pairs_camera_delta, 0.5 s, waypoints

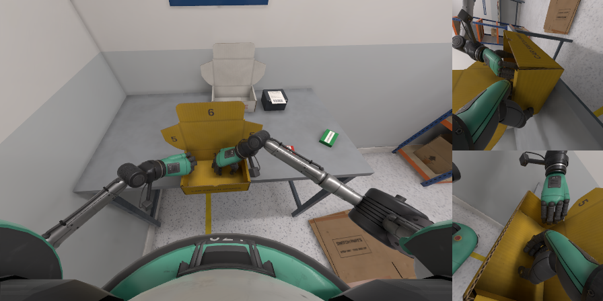R -2 89 621, 0 58 81, -100 -2 2, 32, tips 15 23 124, 21 69 125, 4 70 125, -12 70 122, -27 72 109. L -165 60 615, -6 -9 99, -100 5 -5, 4, tips 16 -42 122, 21 -60 125, 5 -61 124, -12 -61 121, -27 -60 109. Base. Head 0 52. Camera 1416, 0 -60 -80

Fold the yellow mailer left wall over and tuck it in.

R: position x=+4 y=+8 z=+10 rotation rx=-0.3 ry=+0.6 rz=-0.9 grip=+1 thumb thumb_x=-5 thumb_y=+0 thumb_z=+0 index index_x=+0 index_y=+1 index_z=+0 middle middle_x=+0 middle_y=+0 middle_z=+0 ring ring_x=-1 ring_y=+0 ring_z=+0 little little_x=+0 little_y=+0 little_z=+0 | L: position x=+3 y=+5 z=+8 rotation rx=+0.0 ry=+0.2 rz=-0.3 grip=-4 thumb thumb_x=+0 thumb_y=-20 thumb_z=-9 index index_x=-1 index_y=+12 index_z=-4 middle middle_x=-1 middle_y=+3 middle_z=-1 ring ring_x=+1 ring_y=+4 ring_z=-1 little little_x=+0 little_y=+1 little_z=+0 | base forward=+0 left=+0 turn_left=+0.0 | head pan=-0.1 tilt=+0.0
